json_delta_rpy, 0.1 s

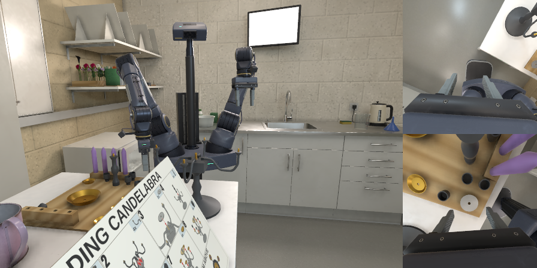R 322 -275 989, 0 0 -100, -100 -6 0, 76. L 304 197 1244, 12 0 -99, 0 -100 0, 60. Base. Camera 1343 -249 1330, -96 22 -20, 22 97 -1

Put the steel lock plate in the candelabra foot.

{"right": {"position": {"x": 0.9, "y": 0.2, "z": -11.7}}}
